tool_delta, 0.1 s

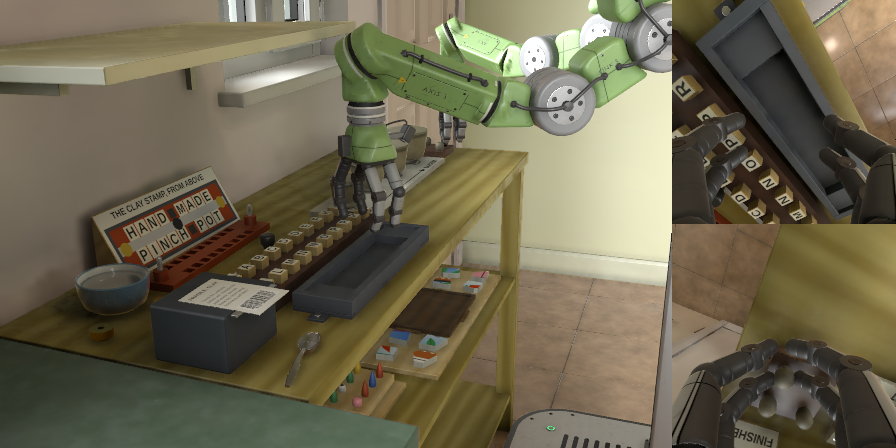R 283 416 1960, 0 100 0, 2 0 -100, 6, tips 19 -13 144, 18 9 143, -18 16 146, -18 -16 146. L 40 374 1189, 0 100 0, 52 0 -86, 73, tips 19 45 146, 18 -44 146, -18 -44 146, -18 45 146. Base. Camera 453, -1 31 95, 100 3 0

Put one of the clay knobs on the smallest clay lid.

R499502485500500500494t500502499i500496498m500489496r500511496 L500500500500500500501t500500500i500500500r500500500 B500500500
